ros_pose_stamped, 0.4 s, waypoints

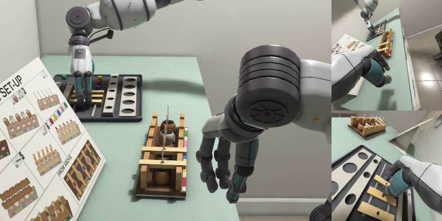R 801 -419 28, 0 0 -100, 22 97 0, 16, tips 22 40 153, 33 77 154, 9 75 154. L 638 349 141, 0 0 -100, -15 99 0, 20, tips 21 -38 153, 30 -78 155, 6 -78 154. Base. Camera 923 974 559, -25 -89 -38, -96 26 2
right_pose: {position: {x: 0.8009, y: -0.4190, z: 0.0277}, orientation: {x: 0.112, y: 0.994, z: 0.001, w: 0.002}}
right_gripper: {position: 0.0157}
right_thumb: {thumb_x: 0.0218, thumb_y: 0.0401, thumb_z: 0.1527}
right_index: {index_x: 0.0333, index_y: 0.0771, index_z: 0.1543}
right_middle: {middle_x: 0.0094, middle_y: 0.0754, middle_z: 0.1544}
left_pose: {position: {x: 0.6378, y: 0.3491, z: 0.1414}, orientation: {x: 0.074, y: -0.997, z: 0.001, w: 0.002}}
left_gripper: {position: 0.0197}
left_thumb: {thumb_x: 0.0212, thumb_y: -0.0379, thumb_z: 0.1530}
left_index: {index_x: 0.0298, index_y: -0.0777, index_z: 0.1546}
left_middle: {middle_x: 0.0059, middle_y: -0.0784, middle_z: 0.1541}
base: {forward: 0.0000, left: 0.0000, turn_left: 0.000}

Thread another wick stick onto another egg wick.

right_pose: {position: {x: 0.8005, y: -0.4183, z: 0.0336}, orientation: {x: 0.112, y: 0.994, z: 0.001, w: 0.002}}
right_gripper: {position: 0.0009}
right_thumb: {thumb_x: 0.0224, thumb_y: 0.0496, thumb_z: 0.1502}
right_index: {index_x: 0.0331, index_y: 0.0722, index_z: 0.1533}
right_middle: {middle_x: 0.0084, middle_y: 0.0695, middle_z: 0.1525}
left_pose: {position: {x: 0.6380, y: 0.3489, z: 0.1415}, orientation: {x: 0.074, y: -0.997, z: 0.001, w: 0.002}}
left_gripper: {position: 0.0202}
left_thumb: {thumb_x: 0.0210, thumb_y: -0.0379, thumb_z: 0.1530}
left_index: {index_x: 0.0298, index_y: -0.0779, index_z: 0.1547}
left_middle: {middle_x: 0.0060, middle_y: -0.0785, middle_z: 0.1541}
